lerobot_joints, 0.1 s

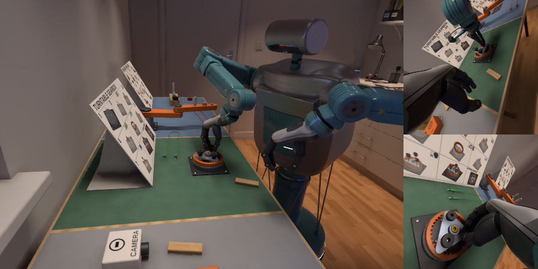R joints 126 0 -111 90 101 -106 167, 502 -53 68, 0 0 -100, 12 -99 0, 18, tips 14 29 125, 24 62 125, 6 62 126. L joints 136 72 -110 116 112 -57 -20, 502 250 133, 0 0 -100, -50 87 0, 29, tips 15 -25 124, 24 -69 125, 6 -68 125. Torso joints 129. Base. Camera 996 563 440, -54 -75 -38, -82 57 5
{"right_j1.pos": 126.5, "right_j2.pos": -0.5, "right_j3.pos": -111.1, "right_j4.pos": 90.4, "right_j5.pos": 101.4, "right_j6.pos": -105.9, "right_j7.pos": 167.3, "right_grip.pos": 19, "right_thumb_x.pos": 14.2, "right_thumb_y.pos": 28.9, "right_thumb_z.pos": 124.5, "right_index_x.pos": 23.6, "right_index_y.pos": 62.2, "right_index_z.pos": 125.1, "right_middle_x.pos": 5.7, "right_middle_y.pos": 61.9, "right_middle_z.pos": 125.7, "left_j1.pos": 136.0, "left_j2.pos": 71.6, "left_j3.pos": -110.0, "left_j4.pos": 116.3, "left_j5.pos": 112.4, "left_j6.pos": -57.1, "left_j7.pos": -19.8, "left_grip.pos": 30, "left_thumb_x.pos": 15.3, "left_thumb_y.pos": -24.9, "left_thumb_z.pos": 124.2, "left_index_x.pos": 24.0, "left_index_y.pos": -68.7, "left_index_z.pos": 125.3, "left_middle_x.pos": 6.3, "left_middle_y.pos": -68.4, "left_middle_z.pos": 125.3, "t1.pos": 129.5, "forward.pos": 0.0, "left.pos": 0.0, "turn_left.pos": 0.0}

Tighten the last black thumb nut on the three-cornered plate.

{"right_j1.pos": 129.0, "right_j2.pos": 4.3, "right_j3.pos": -110.7, "right_j4.pos": 104.4, "right_j5.pos": 88.4, "right_j6.pos": -99.6, "right_j7.pos": 150.6, "right_grip.pos": 22, "right_thumb_x.pos": 14.2, "right_thumb_y.pos": 26.9, "right_thumb_z.pos": 124.5, "right_index_x.pos": 23.6, "right_index_y.pos": 64.2, "right_index_z.pos": 125.1, "right_middle_x.pos": 5.7, "right_middle_y.pos": 63.9, "right_middle_z.pos": 125.7, "left_j1.pos": 135.9, "left_j2.pos": 71.5, "left_j3.pos": -110.1, "left_j4.pos": 116.2, "left_j5.pos": 112.4, "left_j6.pos": -57.0, "left_j7.pos": -19.9, "left_grip.pos": 30, "left_thumb_x.pos": 15.2, "left_thumb_y.pos": -24.9, "left_thumb_z.pos": 124.2, "left_index_x.pos": 24.0, "left_index_y.pos": -67.9, "left_index_z.pos": 125.2, "left_middle_x.pos": 6.2, "left_middle_y.pos": -68.0, "left_middle_z.pos": 125.1, "t1.pos": 129.7, "forward.pos": 0.0, "left.pos": 0.1, "turn_left.pos": 0.0}
